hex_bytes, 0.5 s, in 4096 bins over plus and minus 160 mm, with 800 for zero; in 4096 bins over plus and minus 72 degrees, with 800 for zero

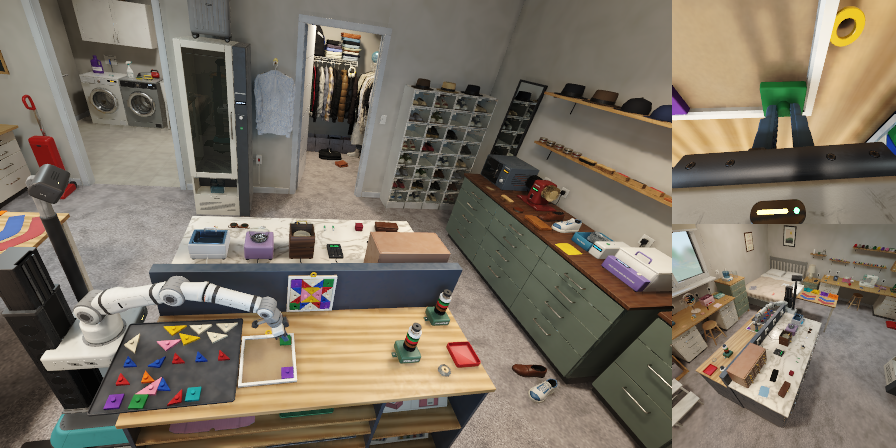R -81 1206 918, 36 93 11, -26 -1 97, 14. Base. Camera 1255, 7 53 85, 99 -13 0

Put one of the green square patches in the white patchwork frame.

81681D881800800800FFD800800800
